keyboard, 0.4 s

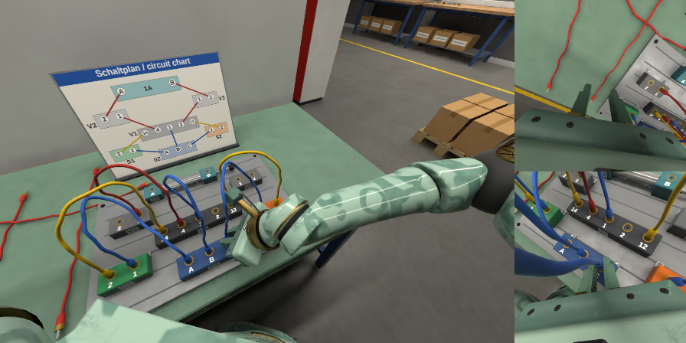R -68 423 178, -60 77 21, 33 0 94, 13. L -490 320 117, 1 100 1, 73 -1 69, 34. Base. Head 12 47. Camera 497, 0 74 68, 100 0 0

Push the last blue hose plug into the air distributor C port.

R> f7 x13
